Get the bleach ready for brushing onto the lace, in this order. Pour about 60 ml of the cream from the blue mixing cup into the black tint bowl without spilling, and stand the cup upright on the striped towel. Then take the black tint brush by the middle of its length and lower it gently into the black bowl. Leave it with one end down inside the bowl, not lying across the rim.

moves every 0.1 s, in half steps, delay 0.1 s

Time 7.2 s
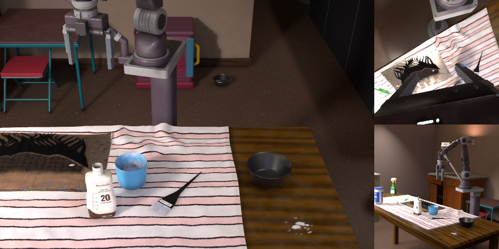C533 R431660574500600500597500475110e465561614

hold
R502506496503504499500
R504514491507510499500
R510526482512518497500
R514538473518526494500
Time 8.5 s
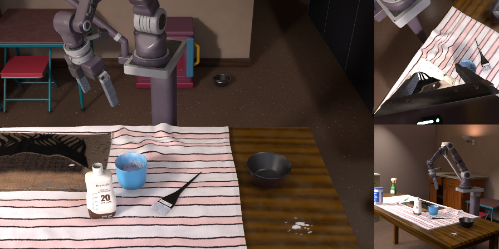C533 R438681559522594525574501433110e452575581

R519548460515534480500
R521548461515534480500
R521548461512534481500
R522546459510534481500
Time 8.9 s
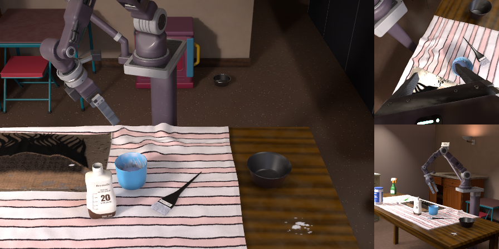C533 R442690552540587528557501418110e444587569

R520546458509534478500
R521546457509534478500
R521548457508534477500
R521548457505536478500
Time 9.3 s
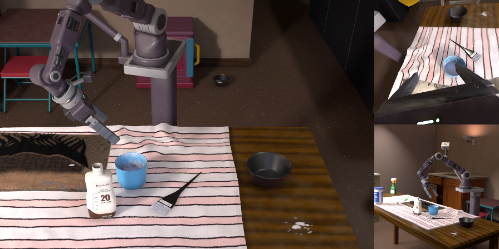C533 R447699544558578524537501407110e436601562

R518546458505536478500
R519544456503536477500
R515538459502530479500
R511530468500524485500
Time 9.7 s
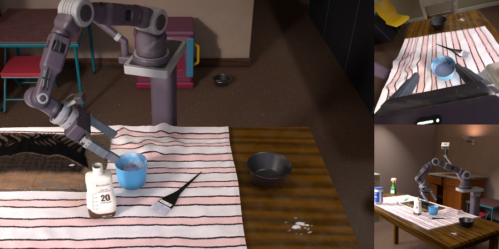C533 R450708535573567511514501401110e428614559

R506518481499514491500
hold
hold
hold
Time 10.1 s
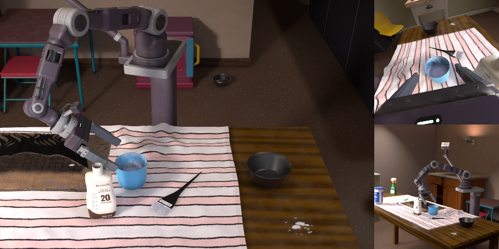C533 R451711532578563505506500400110e424621559

R506506501501500498500
R511516500500500496500
R521530502500500489500
R530542502500500485500
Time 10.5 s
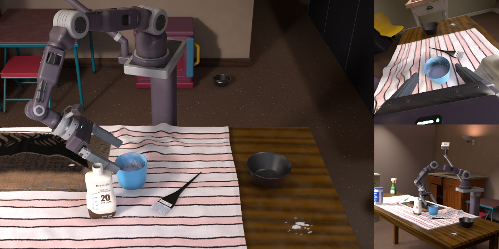C533 R453713532579561505506500400110e423623558

R538552503502500481500
R540556502500500478500
R538554503502500479500
R534548501502502481500
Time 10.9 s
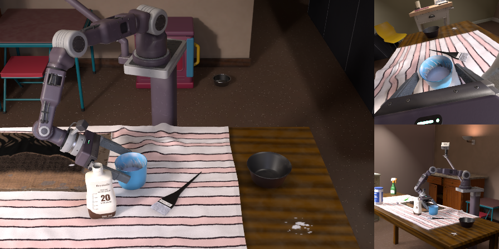C533 R460723532586550505506500400110e421636557

R525536502501502487500
R517524501499502493500
R508512501499500497500
hold
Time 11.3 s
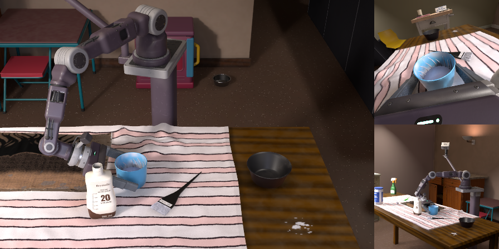C533 R465730533590542505506500400110e421648557

hold
R500500500500500500492
hold
hold
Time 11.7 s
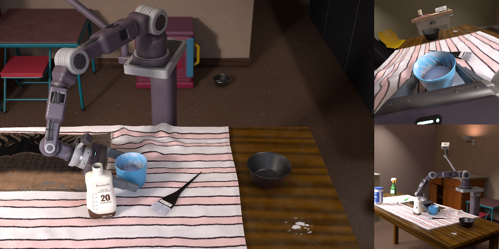C533 R465730533590542505506500400110e421649557

R500500500500500500492
hold
R500500500500500500492
hold
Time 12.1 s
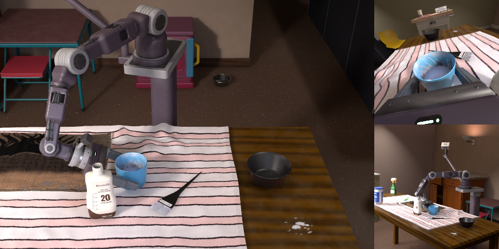C533 R465730533590542505506500400089e421649557

R500500500500500500492
hold
hold
hold
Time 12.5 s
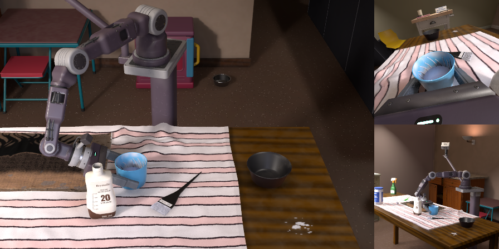C533 R465730533590542505506500400086e421649557

R500500500500500500492
hold
hold
R500488500
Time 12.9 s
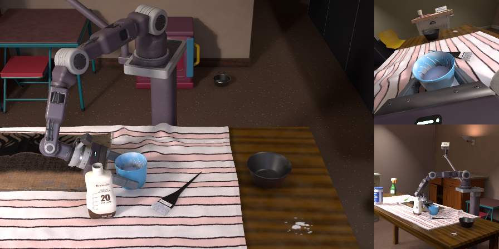C533 R465730533590542505506500400086e421649557

R500474500
R500446500
R508424501
R532408503498498499500
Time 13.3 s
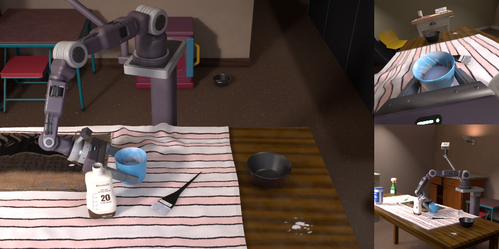C533 R465723533590543505505500400086e421644557

R560410506498494499500
R589430510496492498500
R608454511496490498500
R621472512494490498500
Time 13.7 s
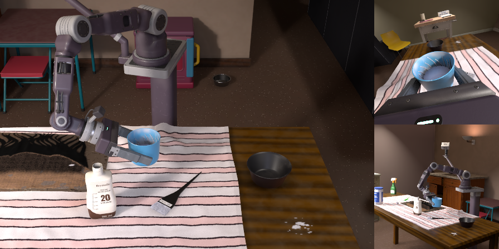C533 R478708534590543507509498400086e425626556

R623478513494490499500
R622482509489486500500
R622486504486482503500
R621490497481478503500
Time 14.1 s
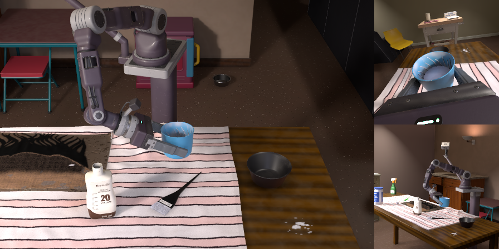C533 R501704536589544512517492402086e436618552

R617494491479474504500
R605500484473470506500
R589504479473470508500
R579506477472470510500
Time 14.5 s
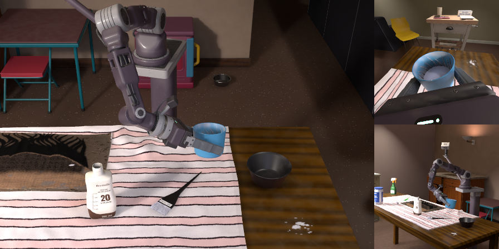C533 R523703535584550521535479409086e453616547

R572510474474470511500
R572510474473470512500
R569510475472472514500
R569510475471472516500
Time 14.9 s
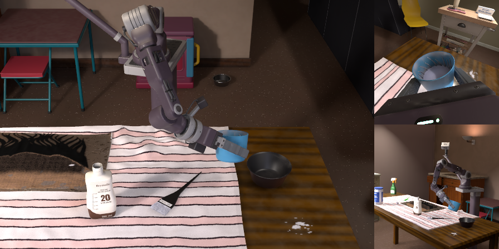C533 R537705530575560528555468423086e470616545

R567510474471472516500
R567512474473474517500
R566510472472476519500
R566510472474476521500
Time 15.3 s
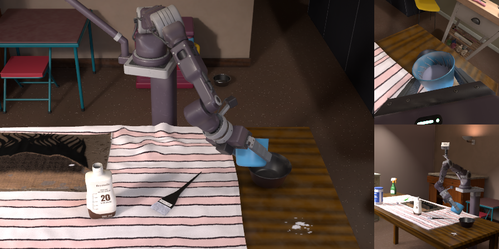C533 R550707525561573529572463442086e488617547

R564508473474478519500
R551508478480482516500
R535506484485488511500
R517504490
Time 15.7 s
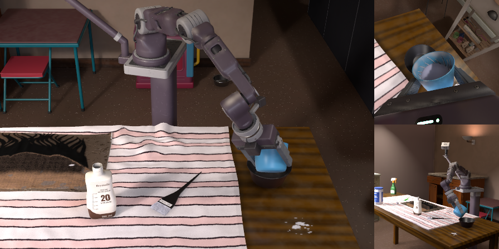C533 R561709520547585525584465459086e505621551

hold
R500500500500500500500
hold
hold
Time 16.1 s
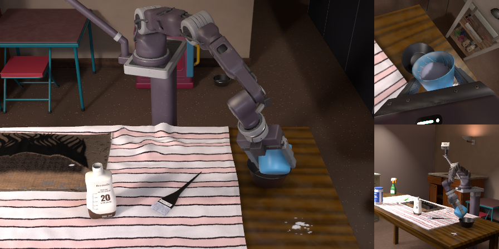C533 R563709520546586524585466461086e508622552

R498498499
hold
hold
hold
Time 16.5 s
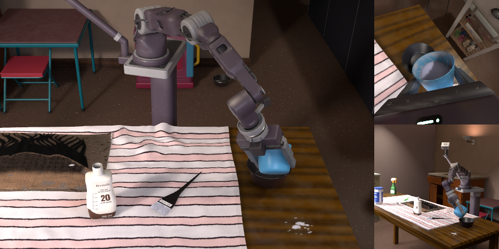C533 R563709520546586524585466461086e507622552

hold
R500500500491500501500
R500500500482500501500
R500500500471500503500
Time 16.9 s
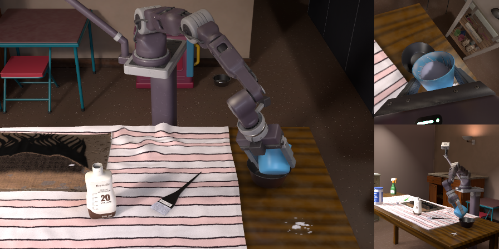C533 R563709520546587521585464462086e507621552

R498498499464500502500
R497498501460500502500
R497498501459500504500
R499498502459500504500
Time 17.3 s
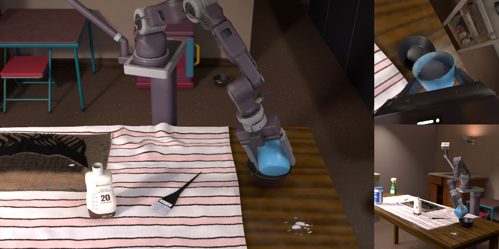C533 R563710520545590499586457471086e509609558

R499496502460500502500
R498496504458500502500
R499496506457500504500
R501496509457500504500
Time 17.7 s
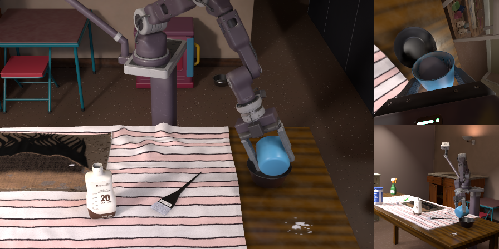C533 R563709520543587475586452484086e513601566

R501494507457500504500
R501494507460500502500e529502523
R501494509460500502500e521510511
R501496509467500501500e514514502
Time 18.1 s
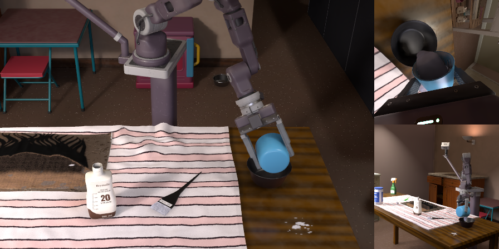C533 R563708522541577451587451498086e519600572

R499496506476500501500e513514501
R501496503487500501500e506508501
hold
R500500500
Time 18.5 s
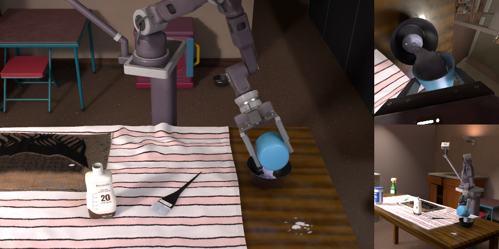C533 R563707523541569440588453505086e522602573

hold
hold
hold
hold
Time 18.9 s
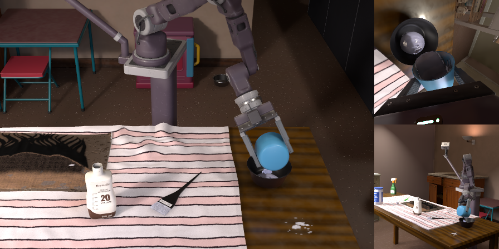C533 R563708523541569440588453505086e522602572

hold
R500498500498500499500e496502494
Re491502490
R499500502
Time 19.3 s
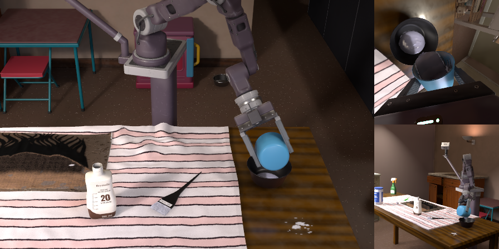C533 R563707523541568440588452506086e522602572

Re489502489
R500500500502500501500
R500502496511502500500
R501502494522500499500
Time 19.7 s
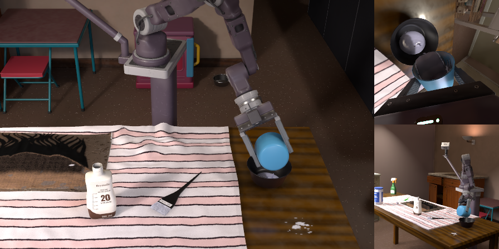C533 R563708523541569440588453505086e520603570

R499504491531500498500
R498504490536500498500
R498504488538500497500
R499502491540500498500
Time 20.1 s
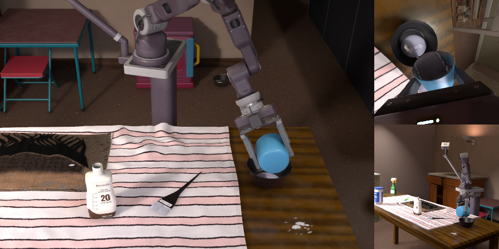C533 R562709522541580456587452494086e516600569

R501502492540500498500
R502502494540500498500
R501502494538500497500
R500502496538500497500
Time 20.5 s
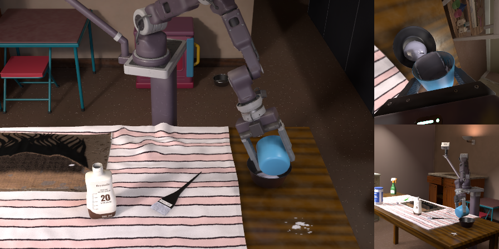C533 R563709520543588478586453481086e516601568

R499502497538500497500
R499502497540498498500
R499500497540498498500
R501500498538500497500
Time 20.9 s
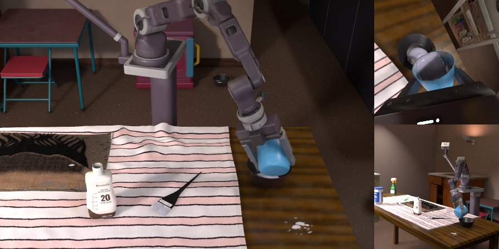C533 R562709519544590502586459470086e515609562

R501500498538500497500
R499500497538500497500
R499498497534500497500
R501498498528500497500
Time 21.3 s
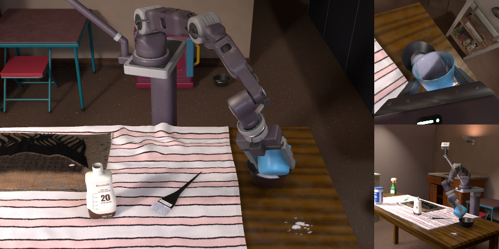C533 R562709519545586525585467460086e512623554

R501500498518500499500
hold
R500500500
hold
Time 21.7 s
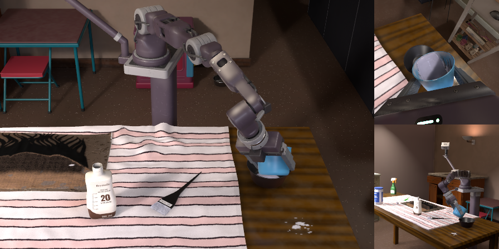C533 R562709518546582534585471457086e511636551

hold
R490496504502504496500
R476496510508508492500
R457492519514518487500
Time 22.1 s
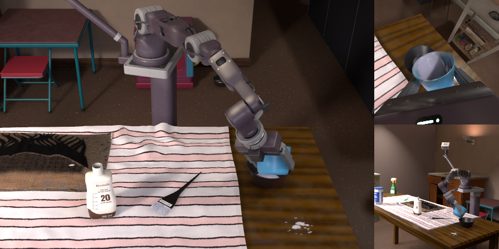C533 R561709519548581534584469455086e510634551

R441490527520524483500
R430486531523528482500e424440485
R426486531525530482500
R426486531525530482500
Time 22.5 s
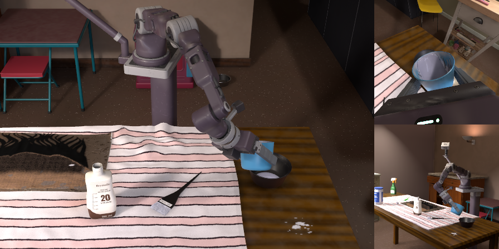C533 R550707524562570534571467438086e497623548

R423488532525530482500
R424488531526530485500
R425488529525532487500
R423488528525534487500
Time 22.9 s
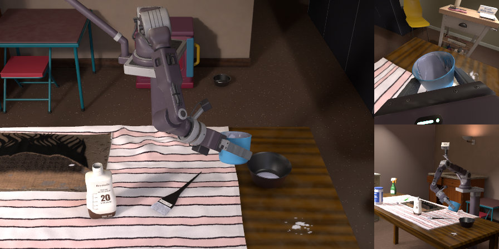C533 R535705530576557530553472420086e481617545

R418490528524532489500
R409494524525532491500
R397496522525532493500
R385502514522530494500
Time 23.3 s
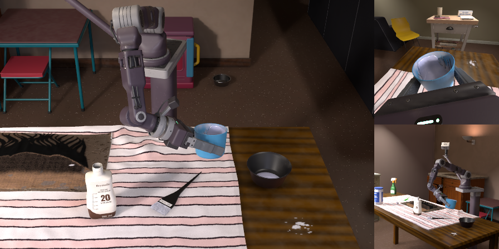C533 R519703535586548519530483406086e463615546

R379506509519524495500e418516513
R374512499517518496500
R377516493512514498500
R375522488509512499500
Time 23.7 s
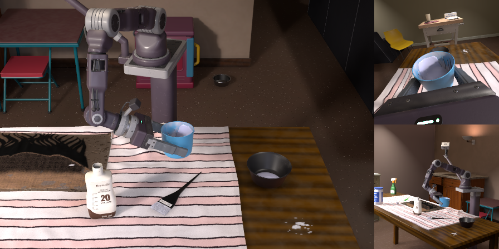C533 R495704536590543510514494401086e446618549

R379526488506510501500
R382538487506508501500
R397554487504506500500
R428578491
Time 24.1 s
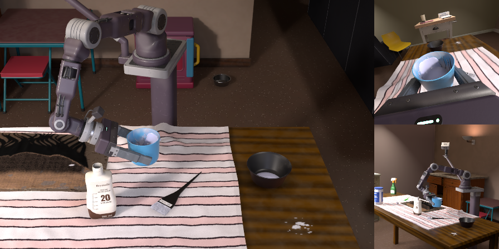C533 R472710534591542506508499400086e433626552

R463592495502504501500
R490582498
R498562499
R501538498
